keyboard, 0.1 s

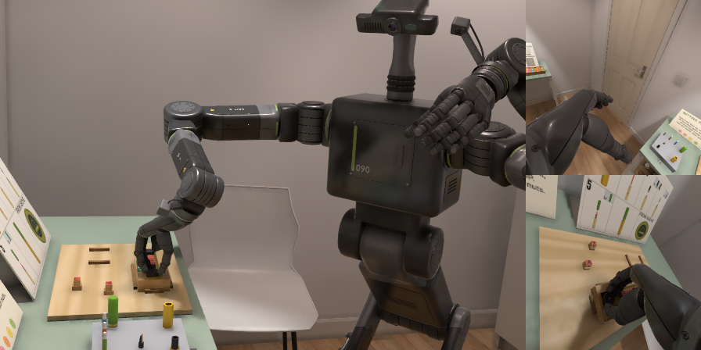R -205 480 1227, 0 100 0, -88 0 47, 20, tips 14 28 124, 24 63 125, 6 63 126, -10 43 56, -22 42 51. L 243 109 906, -73 68 1, 10 10 99, 96, tips 15 12 123, 21 -106 124, 4 -106 125, -13 -107 122, -28 -104 102. Camera 1320, 1 21 98, 100 -7 0

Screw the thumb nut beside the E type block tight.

R> r4 s1 z4 thumb 1 -1 0 index 0 1 0
